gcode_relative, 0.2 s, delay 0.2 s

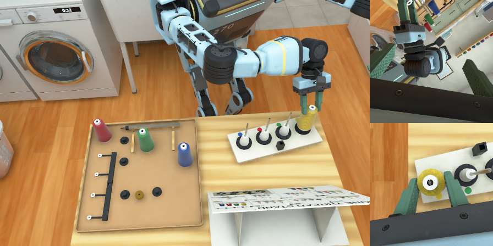R 565 37 137, 49 -11 -87, -21 -98 0, 41. L 616 184 317, -27 -89 -38, 50 -46 73, 110. Base. Camera 954 -587 1008, -52 20 -83, 44 89 -6

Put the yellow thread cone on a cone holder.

T1 G91 G1 X0.0 Y-0.1 Z-0.5 A0.0 B0.0 C0.0 S31.4
